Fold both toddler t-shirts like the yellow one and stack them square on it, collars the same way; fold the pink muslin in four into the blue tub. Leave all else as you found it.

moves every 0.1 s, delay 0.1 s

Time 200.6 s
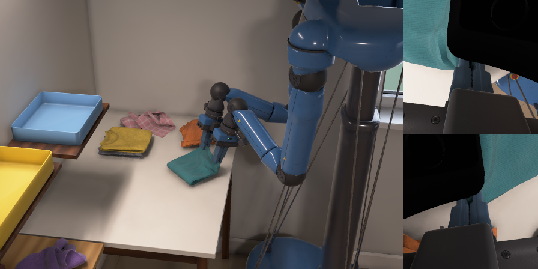C531 R508797722474595482414469460006e597769740 L519797698468595494586532540006e580769639

R495483505498508505500 L488484502498508505500
R495484506498508505500 L488483503499508505500
R495484507499508505500 L488483504499508505500
R495484507499508504500 L488484504498508505500
R495484507498508504500 L488485505498508505500
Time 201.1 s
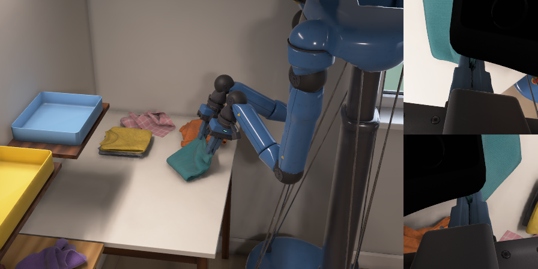C531 R505788725463591484412460474006e599769740 L512788700459591498588541526006e578769642

R495486507499508505500 L487486505499508505500
R496487507499509505500 L487487505499508505500
R496488507499509504500 L488488505499509504500
R495488508500509504500 L488488505499509504500
R495489508500509504500 L487488506500508504500
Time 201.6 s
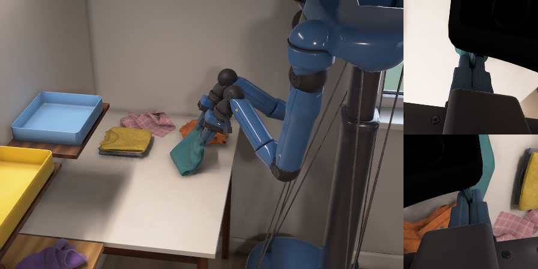C531 R502780730452587490413451491006e599769740 L505780703451587504587549509006e575768645

R495489507500508504500 L487489507500508504500
R496490507500508504500 L488490507500509504500
R496490507500509504500 L488491508500509504500
R496491508500509504500 L488491508500509504500
R495492507500508504500 L488491508500508504500
